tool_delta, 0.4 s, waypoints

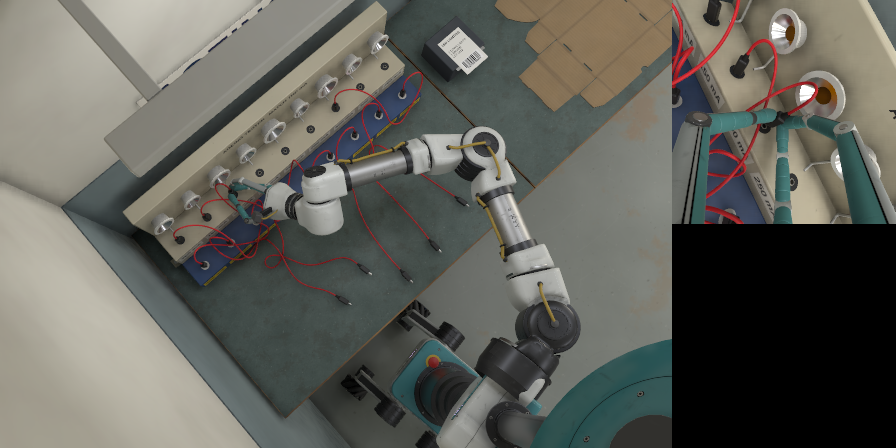R -255 1386 339, -77 55 32, 22 -23 95, 5, tips 0 -16 197, -2 3 198, -7 2 201. Base. Camera 1525, 0 98 18, 100 0 0

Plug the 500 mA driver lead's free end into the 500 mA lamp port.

R495499503497500496548t500528489i465476475m545476471 B500500500
